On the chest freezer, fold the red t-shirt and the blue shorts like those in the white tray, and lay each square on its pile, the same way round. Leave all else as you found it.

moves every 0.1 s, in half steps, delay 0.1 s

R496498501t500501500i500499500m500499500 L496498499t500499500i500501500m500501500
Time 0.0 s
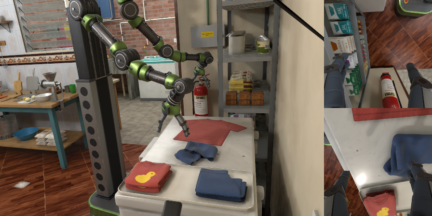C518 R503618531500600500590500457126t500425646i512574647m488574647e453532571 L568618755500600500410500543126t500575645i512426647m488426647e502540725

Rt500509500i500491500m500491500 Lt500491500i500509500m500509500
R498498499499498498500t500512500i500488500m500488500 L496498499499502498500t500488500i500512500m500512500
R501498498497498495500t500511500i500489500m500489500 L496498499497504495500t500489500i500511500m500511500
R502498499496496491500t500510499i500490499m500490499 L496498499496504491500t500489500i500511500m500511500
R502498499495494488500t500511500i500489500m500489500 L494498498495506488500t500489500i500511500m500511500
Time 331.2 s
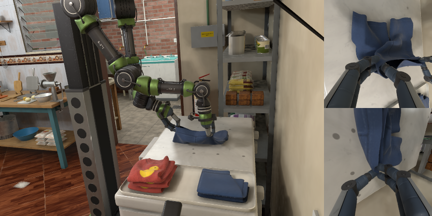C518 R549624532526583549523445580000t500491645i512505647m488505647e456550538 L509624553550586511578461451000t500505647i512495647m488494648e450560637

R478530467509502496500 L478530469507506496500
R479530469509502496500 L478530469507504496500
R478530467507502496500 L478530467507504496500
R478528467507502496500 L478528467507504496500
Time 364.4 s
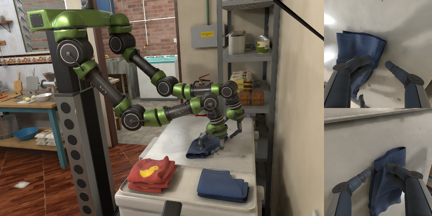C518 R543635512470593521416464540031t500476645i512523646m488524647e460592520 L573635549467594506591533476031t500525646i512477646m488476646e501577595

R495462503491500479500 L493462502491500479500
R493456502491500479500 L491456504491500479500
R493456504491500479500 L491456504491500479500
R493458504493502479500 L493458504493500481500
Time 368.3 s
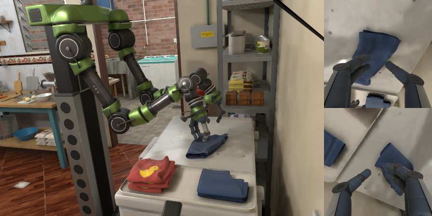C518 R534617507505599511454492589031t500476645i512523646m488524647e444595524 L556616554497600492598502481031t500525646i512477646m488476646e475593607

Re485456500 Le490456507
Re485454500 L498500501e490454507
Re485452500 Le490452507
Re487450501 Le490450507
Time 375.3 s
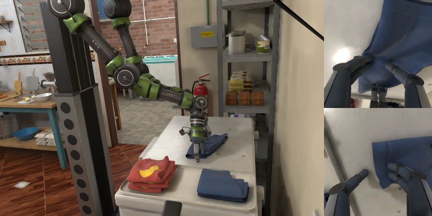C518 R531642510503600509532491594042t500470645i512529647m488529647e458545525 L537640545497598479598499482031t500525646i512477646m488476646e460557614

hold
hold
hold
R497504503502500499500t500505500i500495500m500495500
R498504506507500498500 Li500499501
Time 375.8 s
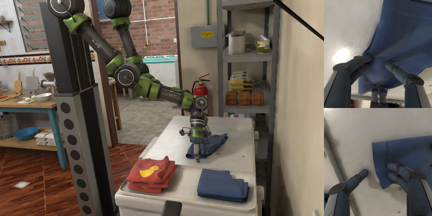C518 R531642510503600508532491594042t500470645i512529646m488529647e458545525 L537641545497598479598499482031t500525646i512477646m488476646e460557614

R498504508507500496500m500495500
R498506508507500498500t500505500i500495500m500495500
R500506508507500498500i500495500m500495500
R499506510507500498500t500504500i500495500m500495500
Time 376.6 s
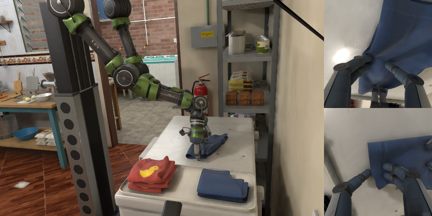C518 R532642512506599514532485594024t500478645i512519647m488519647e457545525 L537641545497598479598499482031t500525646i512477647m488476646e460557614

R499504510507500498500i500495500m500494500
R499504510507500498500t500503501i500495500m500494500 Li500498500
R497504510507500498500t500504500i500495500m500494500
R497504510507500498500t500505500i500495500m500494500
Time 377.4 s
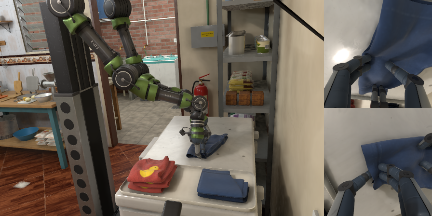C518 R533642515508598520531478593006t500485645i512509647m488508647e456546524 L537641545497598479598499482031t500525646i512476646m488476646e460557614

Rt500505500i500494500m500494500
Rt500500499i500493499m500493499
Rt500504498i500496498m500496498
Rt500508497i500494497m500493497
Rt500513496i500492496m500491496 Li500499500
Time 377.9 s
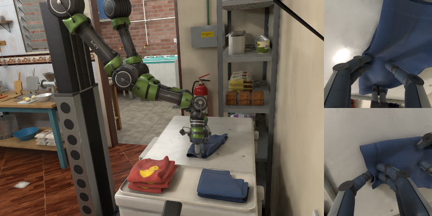C518 R533642515508597521531478592002t500486646i512505647m488505648e456546524 L537641545497598479598499482031t500525646i512476646m488476646e460557614

Rt500513495i500491496m500490495
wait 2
Rm500490496 L498498501i500499501
L498496501
L498494501
R494504500 L498490499
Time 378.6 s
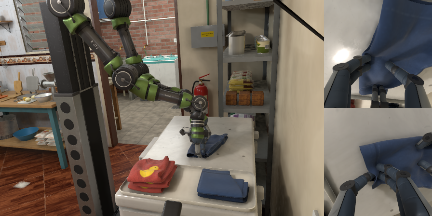C518 R533642515509597521531477592000t500489645i512505647m488505647e456546524 L537641545497598479598499482032t500525646i512476647m488476646e460557614

L500486500
L500480500i500501500
L499476502
R496502501 L498474501
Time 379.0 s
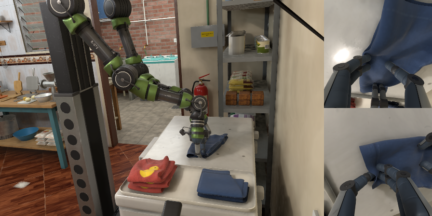C518 R533642515509597521531477592000t500489645i512505647m488505647e456546524 L537639545497598479598499482032t500525646i512476647m488476646e460557614

R495498503 L498472499
R496494505 L498468499
R498488506 L498466499498498501500
R500482508 L498466501496496501500
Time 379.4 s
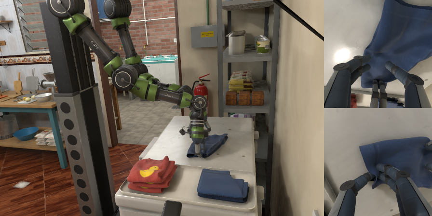C518 R533641515508597521531478592000t500490645i512504647m488505647e455547524 L537635545497598479598499482031t500525646i512476647m488476646e458558615

R500476508 L493468502492492500500
R501472511 L488470505486490498500
R503468511 L477470508482486497500
R505464512 L471470508480486498500
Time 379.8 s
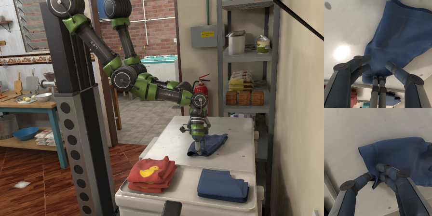C518 R534638517508597521531478592000t500490645i512504647m488505647e454547525 L536629545498597475599499485031t500525646i512476647m488476646e456559618

R505458512 L464472511480484498500
R506454510 L460474510480486498500
R504450507 L456476510480484498500
R505448505 L454476510480484498500
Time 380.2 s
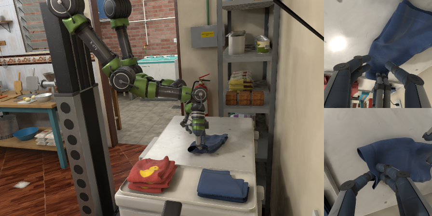C518 R535632518508597521531478592000t500490645i512504647m488504647e453548526 L531625546501594465600496494031t500525646i512476647m488476646e449560624

R505444505498498499500 L452476509480484498500
R503444505 L452478507480486498500
R503442505498498499500 L457480505480486497500
R503442505498498499500 L462480504480486497500
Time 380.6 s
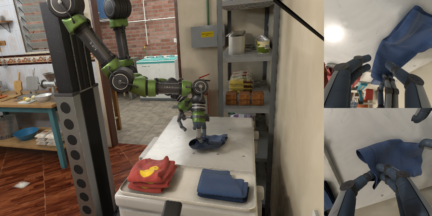C518 R536624519508598520531478593000t500490645i512504647m488504647e451549526 L524621547506589455600495503031t500525646i512476647m488476646e441561631

R503442503 L469482500480484498500
R503444503498498499500 L474484497480484498500
R503444503498498499500 L481484493482486499500
R503444503 L488486492484488498500
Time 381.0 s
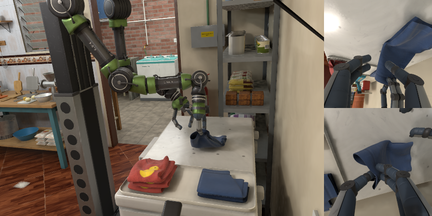C518 R537614520509598519530479593000t500490645i512504647m488504647e451549527 L519618547511583446599495512031t500525646i512476647m488476646e435561637

R504444501498498499500 L491486489486490498500
R504444499498498499500 L491486489486490498500
R502444499498498499500 L491484487486490498500
R503446497499498498500 L491486489486488498500
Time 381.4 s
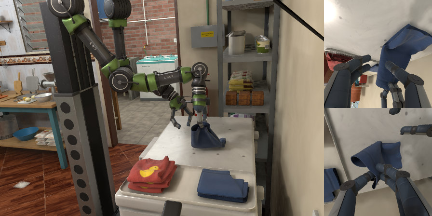C518 R538606520509598518529480594000t500490645i512504647m488504647e451549527 L518616546515578440598495519031t500525646i512476647m488476646e433561639

R504446495498498499500 L491486487486488498500
R505446489498498499500 L491488489485490500500
R509444484498498499500 L491488487485490500500
R508444479498498499500 L491488487486490498500
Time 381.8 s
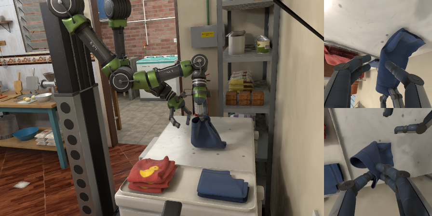C518 R539597519509598517527481594000t500490645i512504647m488504647e452549527 L517613543520573435597497526031t500525646i512476647m488476646e433560640

R509444475499496498500 L492488485486490498500
R508446473 L489488487486490498500
R509448469499496498500 L491490487486488498500
R509450467 L490490485486488498500
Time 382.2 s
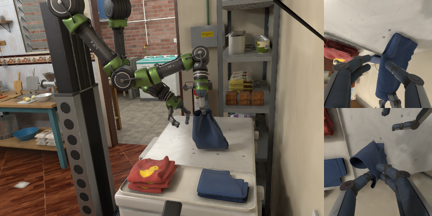C518 R540588515509598517526481595000t500490645i512504647m488504647e455547526 L516611541524568430595498531031t500525646i512476647m488476646e432560642

R510454465496498499500 L490490485486488498500
R510458463 L490492483486490498500
R510462463498498499500 L490492485488490499500
R510466463498498499500 L492494485488492499500
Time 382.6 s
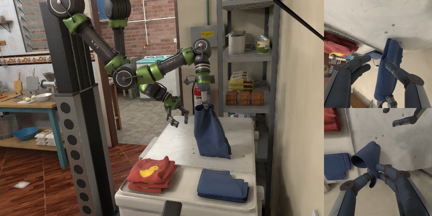C518 R542581510510598516524482595000t500490645i512504647m488504647e457545524 L514610539529562427593500537031t500525646i512476647m488476646e433560642

R509470461 L492494485488492499500
R507472458498500501500 L493496488490492499500
R507474454497500503500 L493496490492492500500
R507474452496500505500 L494496490492494500500
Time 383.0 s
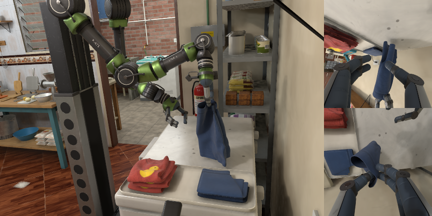C518 R544576503510598515524483596000t500490645i512504647m488504647e460543521 L513609536533557425591502542031t500525646i512476647m488476646e433560643

R506478448 L496498493
R507480446497500503500 L495498495494498498500
R505484445495502503500 L495498496496498499500
R503486445495502503500
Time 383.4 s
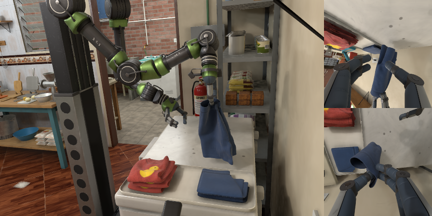C518 R545573495507599514524485596000t500490645i512504647m488504647e464540518 L513609535535554424590504544031t500525646i512476647m488476646e434560642

R501490446495502503500
R499494446
R496496447497500503500
R496498447497502503500
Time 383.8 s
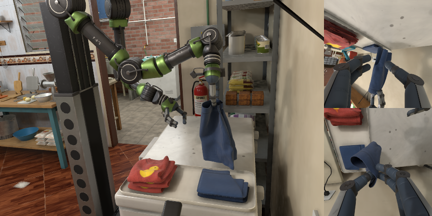C518 R546571486505599511525488596000t500490645i512504647m488504647e466538514 L513609534536553423589504545031t500525646i512476647m488476646e434560642

R493498450495502503500
R493500452
R492500454496500501500
R493500459498500501500
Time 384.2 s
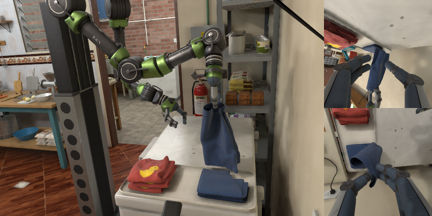C518 R545571478504599509526490596000t500490645i512504647m488504647e467536511 L513609534536553423589504545031t500525646i512476647m488476646e434560642

R492500462498500501500
R493500467498502501500
R493502473
R492502477498500501500
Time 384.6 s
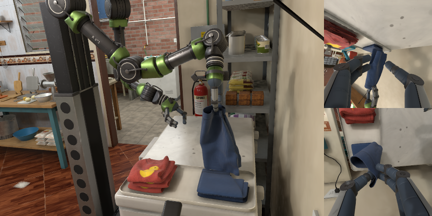C518 R544572471503600508526491596000t500490645i512504647m488504647e467536508 L513609534536553423589504545031t500525646i512476647m488476646e434560642

R493502481498500501500
R494500484
R494500490
R495498495
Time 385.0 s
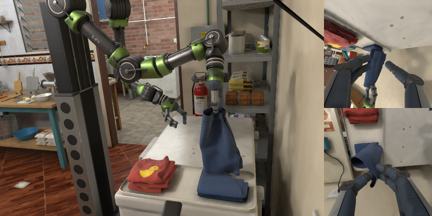C518 R544572467502600507527493596000t500490645i512504647m488504647e467535507 L513609534536553423589504545031t500525646i512476647m488476646e434560642

hold
R498498499
hold
hold
hold
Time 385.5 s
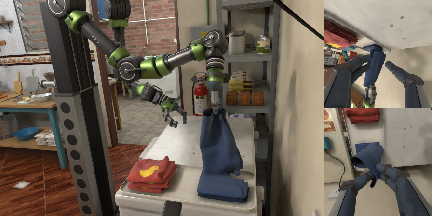C518 R543572466502600507527493596000t500490645i512504647m488504647e467535506 L513609534536553423589504545031t500525646i512476647m488476646e434560642

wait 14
R496498499
R495500496
R494502492502500501500
R491504487
R490504485502500499500
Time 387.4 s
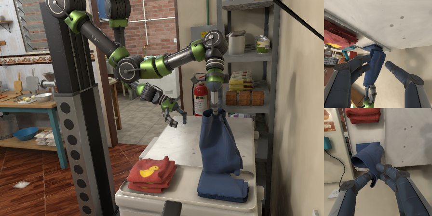C518 R543573465502600507527492596000t500490645i512504647m488504647e467535506 L513609534536553423589504545031t500525646i512476647m488476646e434560642

R489506480502500499500
R488508478
R489510474504500499500
R487510472505500497500
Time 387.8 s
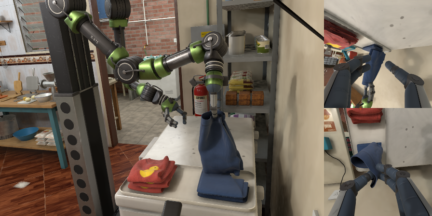C518 R542574462502600509527491596000t500490645i512504647m488504647e466535504 L513609534536553423589504545031t500525646i512476647m488476646e434560642

R488512470
R488512470505500497500
R487512472505500497500
R487512472507500498500
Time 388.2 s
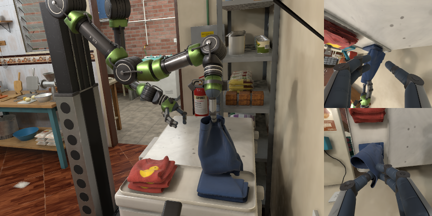C518 R540577457504599512526488596000t500490645i512504647m488504647e465536502 L513609534536553423589504545031t500525646i512476647m488476646e434560642

R487512472
R489514472505500497500
R489514472
R489514472504500499500
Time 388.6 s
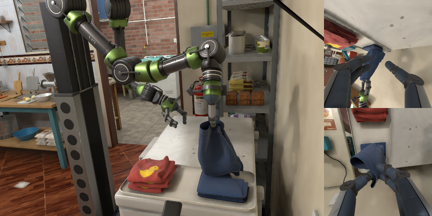C518 R538579452505599515526484595000t500490645i512504647m488504647e464535499 L513609534536553423589504545031t500525646i512476647m488476646e434560642

R489516472
R489516472502500499500
R489516474502500499500
R489516474
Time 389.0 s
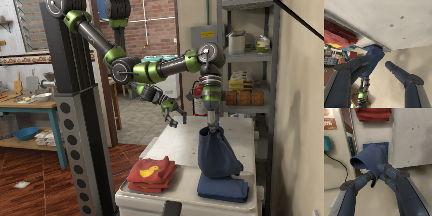C518 R537582448505598517526483595000t500490645i512504647m488504647e463535496 L513609534536553423589504545031t500525646i512476647m488476646e434560642

R488518476502500499500
R490518476
R490520476
R490520476
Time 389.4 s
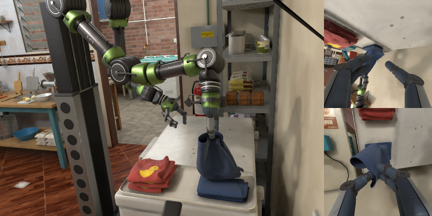C518 R535585443505598518526481595000t500490645i512504647m488504647e462534494 L513609534536553423589504545031t500525646i512476647m488476646e434560642

R490522476
R489520478
R491522479498500499500
R491522479
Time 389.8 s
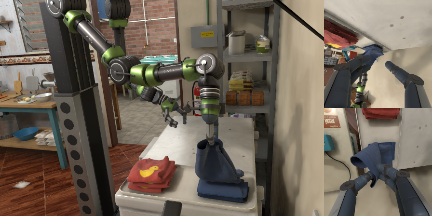C518 R534589439506598518526481595000t500490645i512504647m488504647e462533492 L513609534536553423589504545031t500525646i512476647m488476646e434560642

R491524481496500501500
R490524483
R492526485493500502500
R493524488493500502500
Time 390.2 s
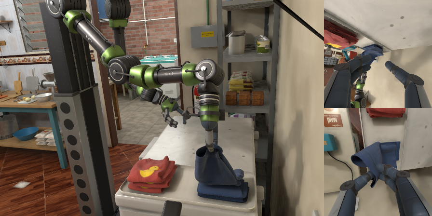C518 R533593436505598517526483595000t500490645i512504647m488504647e462533491 L513609534536553423589504545031t500525646i512476647m488476646e434560642

R496522493491500502500
R497520495491500502500
R497516497
R497512497496500501500
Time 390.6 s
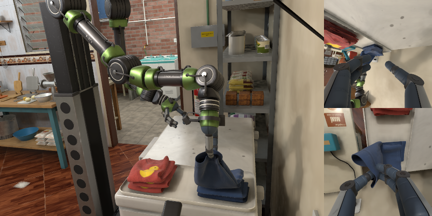C518 R532597434504599512526487596000t500490645i512504647m488504647e462533490 L513609534536553423589504545031t500525646i512476647m488476646e434560642

R496508499496500501500
R496504499
R498502501
hold
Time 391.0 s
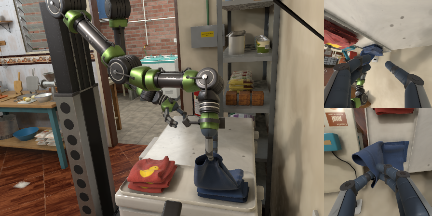C518 R532599433503599510526489596000t500490645i512504647m488504647e462533491 L513609534536553423589504545031t500525646i512476647m488476646e434560642

hold
hold
hold
hold
hold
R499496504
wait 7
R498496501
hold
Re502508499 L499498502e501510498
R497496503e502516499 Le500520500
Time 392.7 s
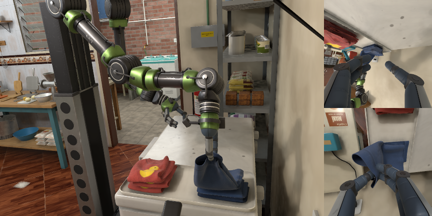C518 R532599433503599510526489596000t500490645i512504647m488504647e462533491 L513609534536553423589504545031t500525646i512476647m488476646e434560642

Re502526501 Le499528502
Re502532499 L498496501e498532501
Re502536499 Le497538503
Re502542499 Le499546502
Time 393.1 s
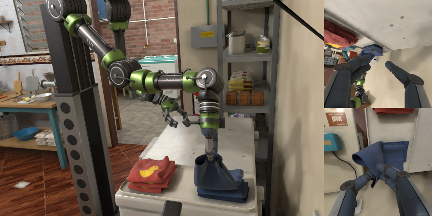C518 R532599433503599510526489596000t500490645i512504647m488504647e462536491 L513609534536553423589504545031t500525646i512476647m488476646e433564643

Re503546497 Le499550502
R499496502e505546497 Le499554502
Re507546496 Le500554500
Re507546496 L499498502e500554500
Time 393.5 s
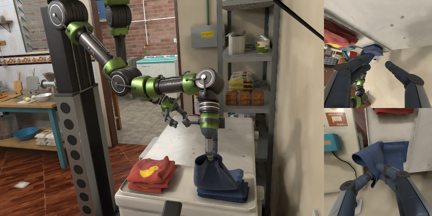C518 R532599433503599510526489596000t500490645i512504647m488504647e462544491 L513608534536553423589504545031t500525646i512476647m488476646e433571644

Re507546496 Le501554498
Re507544496 Le501554496
Re510542494 Le503554497
Re510542494 Le504554495
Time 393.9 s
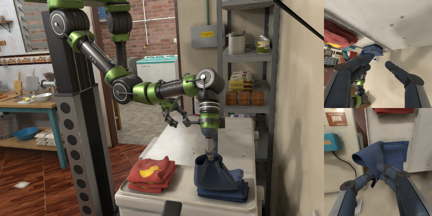C518 R532599433503599510526489596000t500490645i512504647m488504647e462552491 L513608534536553423589504545031t500525646i512476647m488476646e433580644

Re510542494 L498500501e504556493
Re510542493 Le504556493
Re510536494 Le504550493
R498498501e510528494 Le504542493
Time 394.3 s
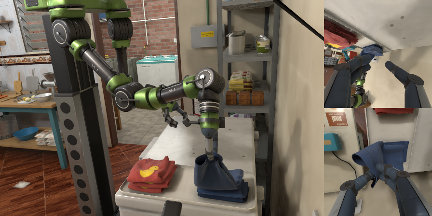C518 R532599433503599510526489596000t500490645i512504647m488504647e464560490 L513609534536553423589504545031t500525646i512476647m488476646e433589643

Re507520496 Le504530493
R498500501 L499500502
Re505506497 Le504514495
hold
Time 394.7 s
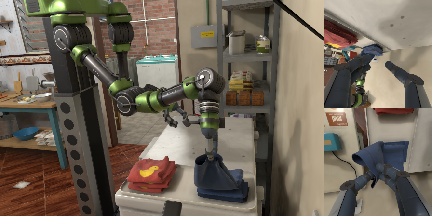C518 R532599433503599510526489596000t500490645i512504647m488504647e464564489 L513609534536553423589504545031t500525646i512476647m488476646e434594643

hold
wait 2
R498498506
R498498506498500501500
R499498510
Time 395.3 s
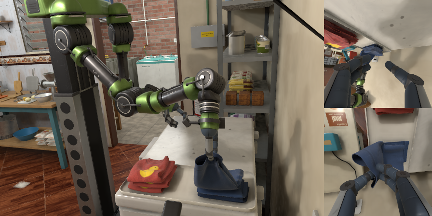C518 R532599433503599510526489596000t500490645i512504647m488504647e465565489 L513609534536553423589504545031t500525646i512476647m488476646e434595642

R503498513493502502500
R503500519491502502500
R504500524489500503500
R505502528487500503500
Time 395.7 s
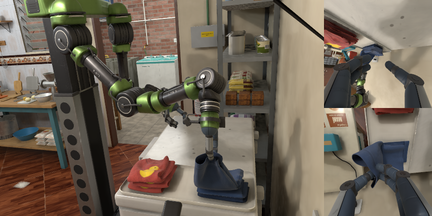C518 R533599435502600508527492596000t500490645i512504647m488504647e465565491 L513609534536553423589504545031t500525646i512476647m488476646e434595642

R505502533486500504500
R507504535484500506500
R510504538482500505500
R510508538482500505500
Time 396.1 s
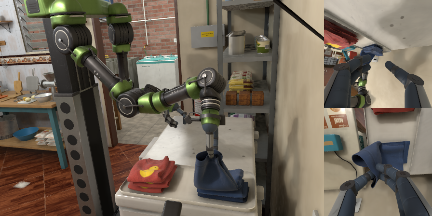C518 R534600439500600500527500596000t500490645i512504647m488504647e465567495 L513609534536553423589504545031t500525646i512476647m488476646e434595642

R510510538482500505500
R509510536482500505500
R509510536482500503500
R509512536484500504500
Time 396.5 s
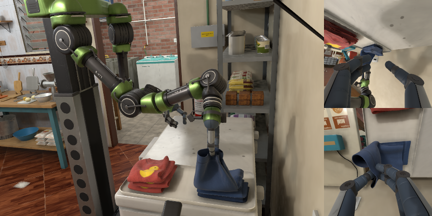C518 R536601445497599490527510596000t500490645i512504646m488504647e465570501 L513609534536553423589504545031t500525646i512476647m488476646e434595642

R509514536485500502500
R509516536485500502500
R509518536485500502500
R507518535485500502500
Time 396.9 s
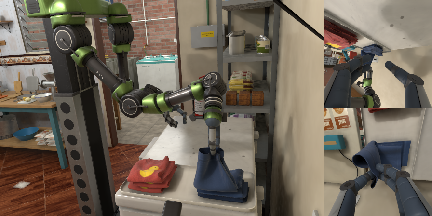C518 R537604450495598481527519594000t500490645i512504646m488504647e465571506 L513609534536553423589504545031t500525646i512476647m488476646e434595642

R507520533485500502500
R507520533485498502500
R508522531485498502500
R506522531485498502500
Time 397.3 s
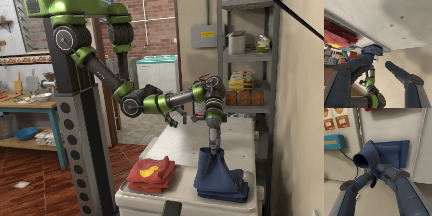C518 R539607455494596473526528592000t500490645i512504646m488504647e465573510 L513609534536553423589504545031t500525646i512476647m488476646e434595642

R506522529485500502500
R506524529485500500500
R507526527485500500500
R505528526485498502500
